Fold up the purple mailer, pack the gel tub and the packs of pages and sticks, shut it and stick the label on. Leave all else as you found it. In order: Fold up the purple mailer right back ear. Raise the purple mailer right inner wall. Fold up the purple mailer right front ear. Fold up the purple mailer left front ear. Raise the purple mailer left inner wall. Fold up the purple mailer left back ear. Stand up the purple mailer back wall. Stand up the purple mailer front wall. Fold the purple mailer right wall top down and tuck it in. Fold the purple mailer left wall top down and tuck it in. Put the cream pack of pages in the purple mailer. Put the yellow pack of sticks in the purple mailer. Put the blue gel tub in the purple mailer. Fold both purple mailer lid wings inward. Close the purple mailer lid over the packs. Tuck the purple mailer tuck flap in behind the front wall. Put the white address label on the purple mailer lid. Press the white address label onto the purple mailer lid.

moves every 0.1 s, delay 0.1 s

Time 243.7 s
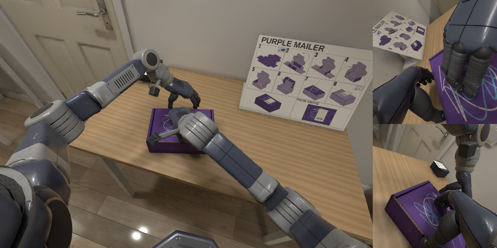C552 R490630344495599516470483594087t516494624i521597626m504596626r487597622l472596606e561620274 L495634374500600500400500497080t514501624i520406626m504406625r488405621l473408608e420587318 E512552

Rt498508501 Li501500499
R501498501
R501497501t497509502 Lt502499500
R501497502 Li501500500
Rt497510502 Lt503499500
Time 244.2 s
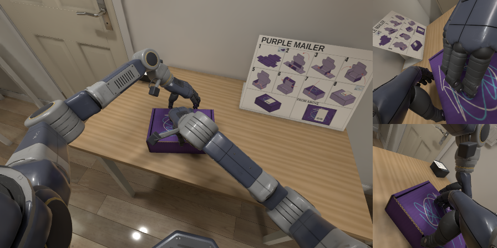C552 R490630344495599516470483594086t516495624i521597626m504596626r487597622l472596606e561620274 L495634374500600500400500497080t514501625i521406625m504406625r488405621l473407608e420587318 E512552

R501497501t497510501 Li502500501
R501496501t497511501
R501495501 Lt504500500
Rt497511501
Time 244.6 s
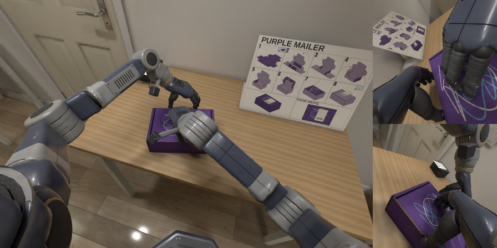C552 R490630344495599516470483594086t515495624i521597626m504596626r487597622l472596606e560620275 L495634374500600500400500497079t514500625i521405625m504406625r488405621l473407608e420587318 E512552

R501496501
Rt497511501
Lt505501500
hold
